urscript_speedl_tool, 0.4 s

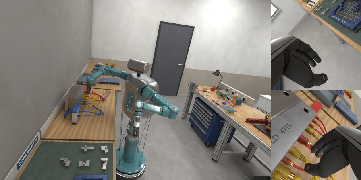R -481 809 1813, -6 100 -4, -10 4 99, 28, tips 15 26 124, 21 68 125, 4 69 126. L 98 752 1015, 0 100 0, -9 0 100, 28, tips 15 -25 124, 21 -69 125, 4 -69 125. Base. Camera 989, 5 36 93, 99 -14 0

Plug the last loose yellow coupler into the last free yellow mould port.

speedl(in_tool([0.021, 0.000, 0.056, 0.00, -0.02, 0.00]), a=5) # right
rq_move(180) # right
set_thumb([0.000, 0.000, 0.000]) # right
set_index([0.000, 0.000, 0.000]) # right
set_middle([0.000, 0.000, 0.000]) # right
speedl(in_tool([0.000, 0.000, 0.000, 0.00, 0.00, 0.00]), a=5) # left
rq_move(179) # left
set_thumb([0.000, 0.000, 0.000]) # left
set_index([0.000, 0.000, 0.000]) # left
set_middle([0.000, 0.000, 0.000]) # left
set_base([0.000, 0.000, 0.000])
